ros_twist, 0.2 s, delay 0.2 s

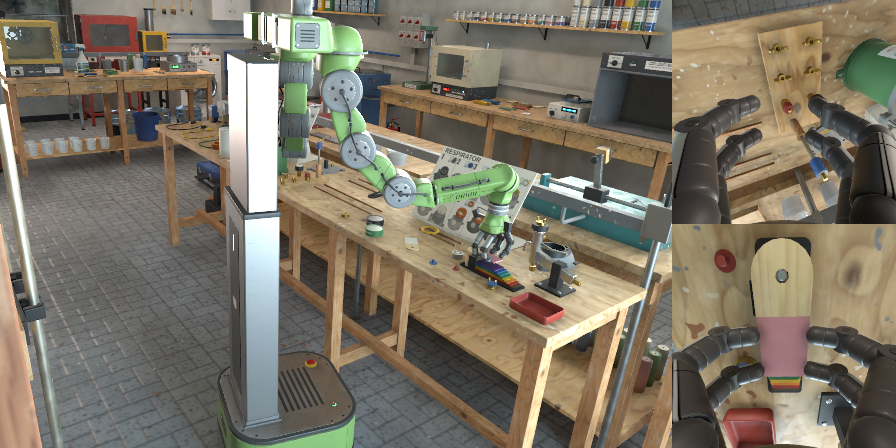R 541 -351 874, -1 -2 -100, 97 25 -1, 37, tips 19 -27 131, 18 26 130, -18 26 130, -18 -27 130. L 215 609 1020, 10 29 -95, -8 95 29, 44, tips 18 30 146, 18 -30 146, -18 -30 147, -18 30 146. Base. Camera -494 -1611 1574, 35 86 -37, 93 -36 5

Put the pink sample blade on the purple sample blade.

right_twist: {linear: {x: -0.001, y: -0.003, z: -0.029}, angular: {x: 0.00, y: 0.00, z: 0.00}}
right_gripper: {position: 0.022}
right_thumb: {thumb_x: 0.002, thumb_y: -0.043, thumb_z: 0.017}
right_index: {index_x: 0.000, index_y: 0.070, index_z: 0.035}
right_middle: {middle_x: 0.000, middle_y: 0.070, middle_z: 0.035}
right_ring: {ring_x: 0.000, ring_y: -0.065, ring_z: 0.035}
left_twist: {linear: {x: 0.000, y: 0.000, z: 0.000}, angular: {x: 0.00, y: 0.00, z: 0.00}}
left_gripper: {position: 0.044}
left_thumb: {thumb_x: 0.000, thumb_y: 0.000, thumb_z: 0.000}
left_index: {index_x: 0.000, index_y: 0.000, index_z: 0.000}
left_middle: {middle_x: 0.000, middle_y: 0.000, middle_z: 0.000}
left_ring: {ring_x: 0.000, ring_y: 0.000, ring_z: 0.000}
cmd_vel: {linear: {x: 0.000, y: 0.000}, angular: {z: 0.00}}
